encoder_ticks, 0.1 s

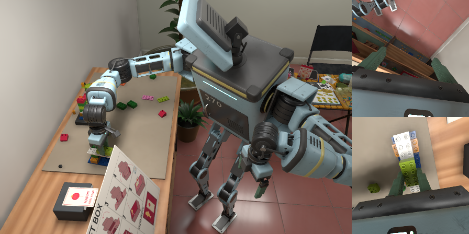R joints 105 39 -82 82 83 -92 99, 576 -256 86, 0 -1 -100, 84 55 0, 30. L joints 120 71 -79 134 105 -101 36, 341 297 205, 0 -1 -100, 49 87 0, 110. Torso joints 444. Base. Camera 883 475 963, -52 -51 -68, -71 70 1
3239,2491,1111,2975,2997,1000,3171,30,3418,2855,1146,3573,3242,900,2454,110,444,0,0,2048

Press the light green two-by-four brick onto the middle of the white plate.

3234,2491,1110,2975,2993,1005,3171,21,3418,2855,1146,3573,3242,900,2454,110,444,0,0,2048
